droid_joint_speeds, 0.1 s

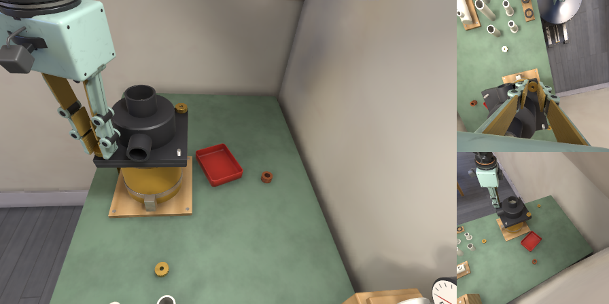R joints 34 34 110 -1 33 169, 631 -407 228, 3 -3 -100, 37 93 -2, 26. Torso joints 166. Camera 250 -584 581, 70 -14 -70, -10 -99 9

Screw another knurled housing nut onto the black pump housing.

[0.00, 0.00, 0.01, 0.00, -0.01, 0.00, 0.77, 0.000]
